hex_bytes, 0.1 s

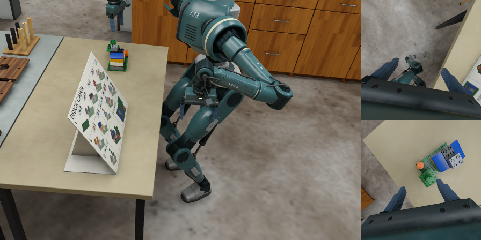R -243 874 1753, 11 99 -5, -35 -1 -94, 79. L 150 878 1066, 1 100 0, -100 1 -1, 110. Base. Camera 1802, 6 64 76, 100 -10 0

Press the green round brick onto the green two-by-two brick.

8517917E67DF78F7FD346800800800800800800000800800800
